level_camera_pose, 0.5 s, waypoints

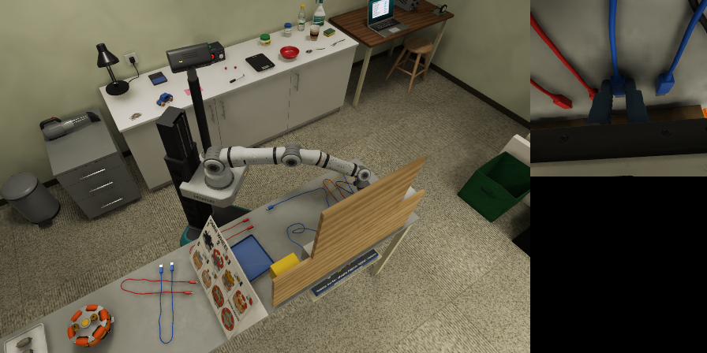R 532 1466 914, 21 82 -53, 93 0 37, 14. Base. Camera 1481, 0 78 62, 100 1 0
R633866478521582447593500537014 B500500500

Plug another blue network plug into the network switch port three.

R623848469523581446592501540000
